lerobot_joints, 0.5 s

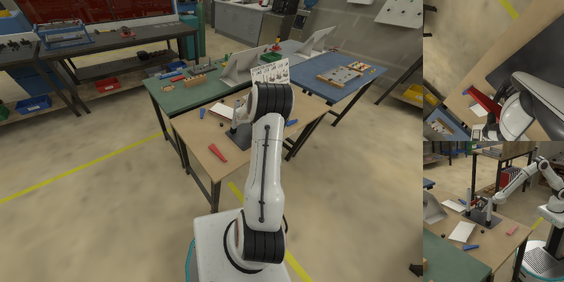R joints 16 40 99 -101 42 -75, 698 -393 113, 51 -86 0, -10 -6 -99, 15, tips 25 40 155, 25 88 157, 9 64 89, -14 61 79, -32 59 72. Torso joints 493. Base. Head -11 49. Camera 18 140 756, 64 -13 -76, -20 -98 0
{"j1.pos": 16.0, "j2.pos": 39.8, "j3.pos": 98.7, "j4.pos": -101.5, "j5.pos": 42.5, "j6.pos": -74.8, "grip.pos": 11, "thumb_x.pos": 24.5, "thumb_y.pos": 40.5, "thumb_z.pos": 154.6, "index_x.pos": 24.8, "index_y.pos": 88.4, "index_z.pos": 156.7, "middle_x.pos": 9.0, "middle_y.pos": 64.4, "middle_z.pos": 88.6, "ring_x.pos": -14.3, "ring_y.pos": 61.1, "ring_z.pos": 79.2, "little_x.pos": -31.7, "little_y.pos": 59.4, "little_z.pos": 72.1, "t1.pos": 492.8, "forward.pos": 0.0, "left.pos": 0.0, "turn_left.pos": 0.0, "pan.pos": -11.4, "tilt.pos": 49.3}

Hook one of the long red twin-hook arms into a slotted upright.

{"j1.pos": 15.6, "j2.pos": 40.6, "j3.pos": 97.1, "j4.pos": -98.7, "j5.pos": 43.6, "j6.pos": -78.8, "grip.pos": 0, "thumb_x.pos": 25.0, "thumb_y.pos": 46.4, "thumb_z.pos": 152.7, "index_x.pos": 25.8, "index_y.pos": 82.2, "index_z.pos": 154.4, "middle_x.pos": 9.0, "middle_y.pos": 64.4, "middle_z.pos": 88.5, "ring_x.pos": -14.5, "ring_y.pos": 61.3, "ring_z.pos": 78.7, "little_x.pos": -30.6, "little_y.pos": 59.5, "little_z.pos": 72.9, "t1.pos": 492.9, "forward.pos": 0.1, "left.pos": 0.3, "turn_left.pos": 0.0, "pan.pos": -11.4, "tilt.pos": 49.3}
